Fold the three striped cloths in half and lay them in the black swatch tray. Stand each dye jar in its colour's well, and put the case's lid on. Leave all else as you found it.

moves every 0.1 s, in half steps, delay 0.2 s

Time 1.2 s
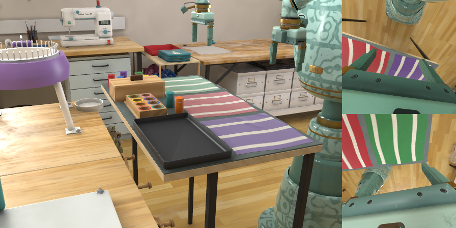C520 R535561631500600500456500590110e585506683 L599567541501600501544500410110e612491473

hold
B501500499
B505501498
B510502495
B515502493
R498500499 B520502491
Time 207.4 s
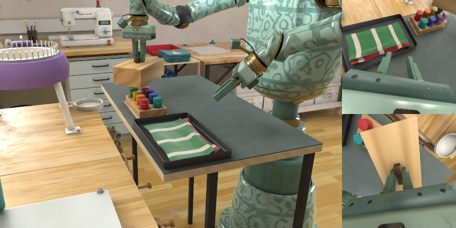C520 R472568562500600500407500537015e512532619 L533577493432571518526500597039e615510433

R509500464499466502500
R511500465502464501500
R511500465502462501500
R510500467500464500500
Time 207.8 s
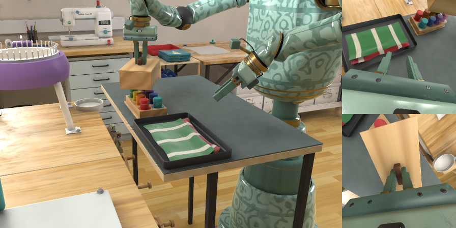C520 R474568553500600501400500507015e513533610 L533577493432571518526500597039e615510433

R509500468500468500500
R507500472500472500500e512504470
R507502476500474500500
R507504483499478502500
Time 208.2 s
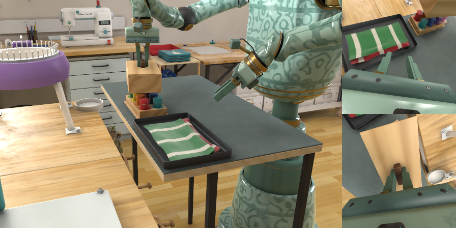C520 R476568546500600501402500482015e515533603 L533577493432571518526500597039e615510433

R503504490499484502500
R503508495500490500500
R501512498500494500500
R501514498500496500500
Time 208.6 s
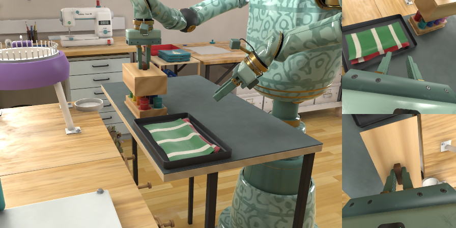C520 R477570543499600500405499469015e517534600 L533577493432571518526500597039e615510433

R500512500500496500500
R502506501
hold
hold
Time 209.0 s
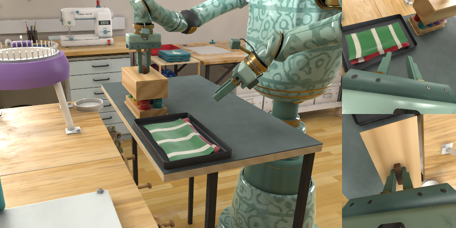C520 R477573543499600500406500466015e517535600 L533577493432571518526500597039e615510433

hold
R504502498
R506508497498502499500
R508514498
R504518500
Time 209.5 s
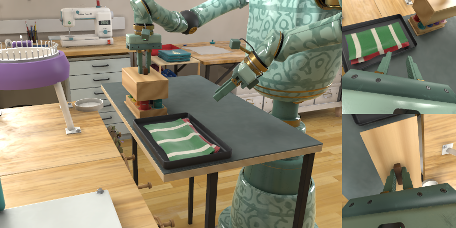C520 R478574543500600500406500467015e518536600 L533577493432571518526500597039e615510433

R502522501
R503524499
R503522499
R500516500
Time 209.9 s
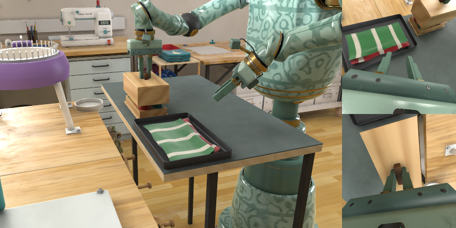C520 R478579543500600500406500467015e519539601 L533577493432571518526500597039e615510433

R499508502
hold
hold
hold
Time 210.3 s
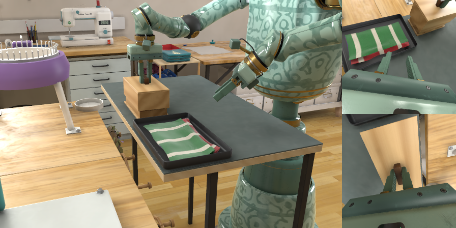C520 R478582543500600500406500467015e519540601 L533577493432571518526500597039e615510433

hold
hold
R502496501
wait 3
R500502500
R500504500
R500506500
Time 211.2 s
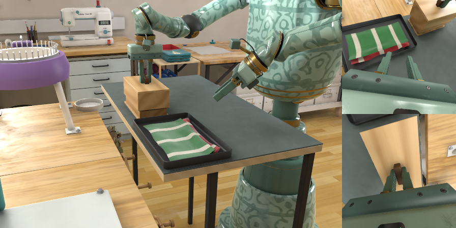C520 R478582543500600500406500467015e519540601 L533577493432571518526500597039e615510433

R500506500
R502508501
R502508501
hold
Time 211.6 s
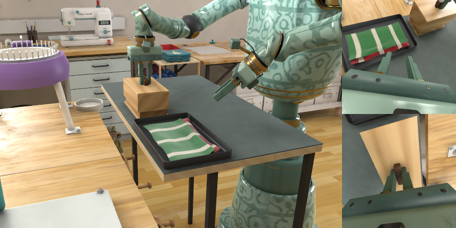C520 R478583543500600500406500467015e520540600 L533577493432571518526500597039e615510433

hold
hold
R500504500
R500510500
R502512501
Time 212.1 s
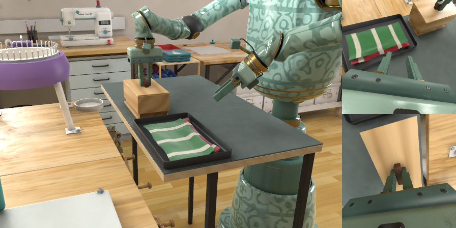C520 R478584543500600500406500467015e520541600 L533577493432571518526500597039e615510433

R502510501
R500508500
R500506500
R502506501
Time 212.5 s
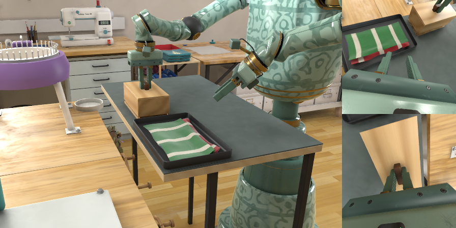C520 R478587543500600500406500467015e521542600 L533577493432571518526500597039e615510433

R502504501
hold
hold
R500504500
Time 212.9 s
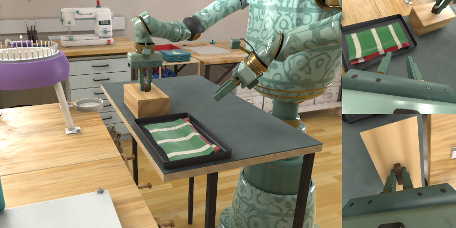C520 R478589543500600500406500467015e521542600 L533577493432571518526500597039e615510433

R500506500
R502508501
R502510501
R502514501
R502516501
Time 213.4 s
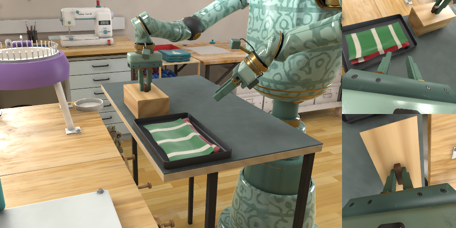C520 R478589543500600500406500467015e521542600 L533577493432571518526500597039e615510433

R502518501500500500500
R502520501
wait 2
R502524501
R502526501
R502528501
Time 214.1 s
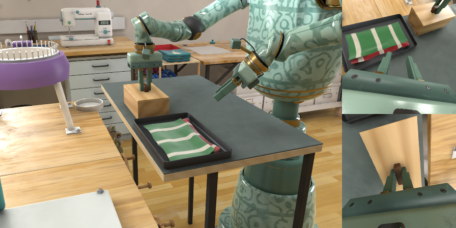C520 R478589543500600500406500467015e521541600 L534577493432571518526500597039e615510433

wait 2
R502520501
R502514501
R502506501
R502500501
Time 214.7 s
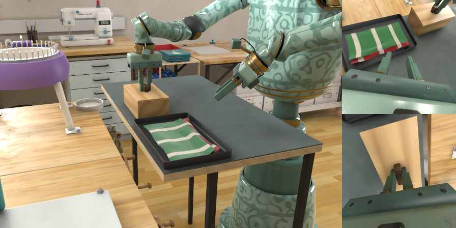C520 R478589543500600500406500467015e521541600 L534577493432571518526500597039e615510433

R502496501
R502492501
R502490501
R500492500
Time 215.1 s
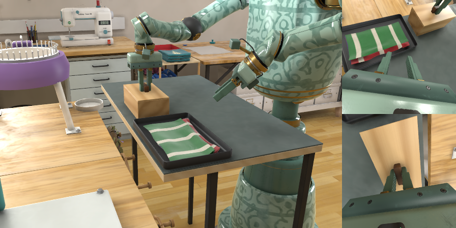C520 R478589543500600500406500467015e521542600 L533577493432571518526500597039e615510433

hold
hold
R502498501
hold
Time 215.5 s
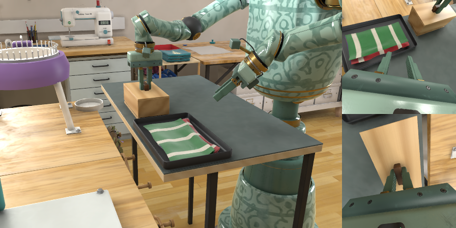C520 R478588543500600500406500467015e521541600 L533577493432571518526500597039e615510433

R502496501
R500490500
R500482500
R502476501
R502476501
R500482500
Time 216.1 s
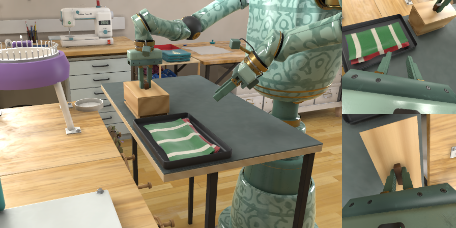C520 R478585543500600500406500467015e520541600 L533577493432571518526500597039e615510433

R500488500
R502496501
R502502501
R502506501
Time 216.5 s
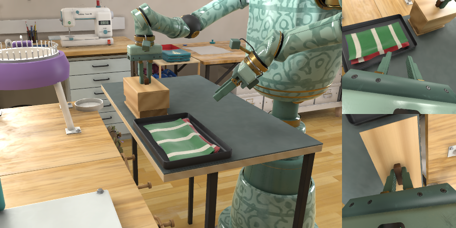C520 R478582543500600500406500467015e519540600 L533577493432571518526500597039e615510433

R500508500
R500508500
R502508501
hold
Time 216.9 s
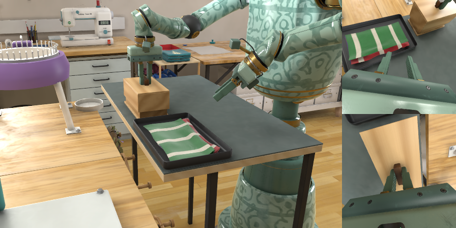C520 R478584543500600500406500467015e520540600 L533577493432571518526500597039e615510433

hold
hold
R500504500
R500510500
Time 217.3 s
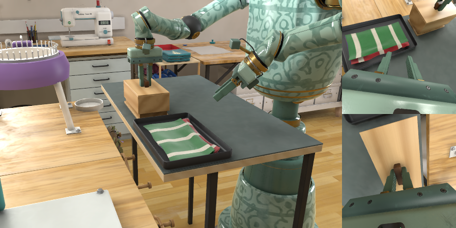C520 R478585543500600500406500467015e520541600 L533577493432571518526500597039e615510433

R502512501
R502510501
R500510500
R500510500
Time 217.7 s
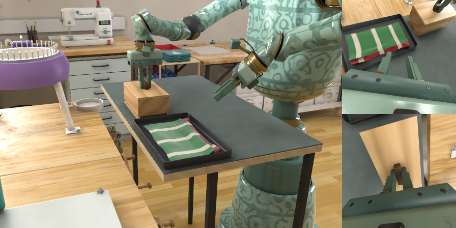C520 R478587543500600500406500467015e521541600 L533577493432571518526500597039e615510433

R500510500
R502510501
R502512501
R502516501
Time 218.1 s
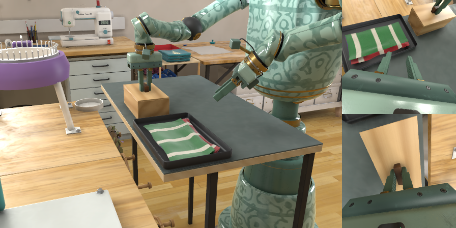C520 R478589543500600500406500467015e521542600 L533577493432571518526500597039e615510433

R502520501
R502524501
R502528501
hold
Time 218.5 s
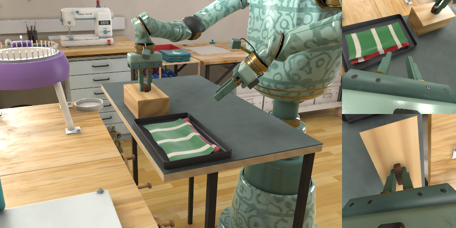C520 R478589543500600500406500467015e521541600 L534577493432571518526500597039e615510433

hold
R502522501
R502516501
R502508501
R502502501
